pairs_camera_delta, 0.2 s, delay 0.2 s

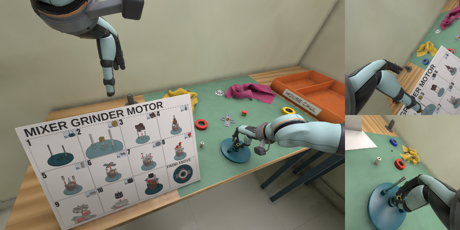R 255 112 557, -3 73 68, -37 -64 67, 8, tips 13 28 104, 20 48 105, 5 48 105. L -111 -75 280, -2 73 69, 10 68 -72, 81, tips 13 10 103, 18 -89 104, 3 -90 105. Base. Camera 507, 2 -73 -69

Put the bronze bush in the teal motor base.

R: position x=+0 y=+5 z=+4 rotation rx=+0.0 ry=+0.2 rz=-0.1 grip=-8 thumb thumb_x=+1 thumb_y=+10 thumb_z=-3 index index_x=-1 index_y=-4 index_z=-1 middle middle_x=+0 middle_y=-5 middle_z=-2 | L: position x=+0 y=+0 z=+0 | base forward=+0 left=+0 turn_left=+0.0
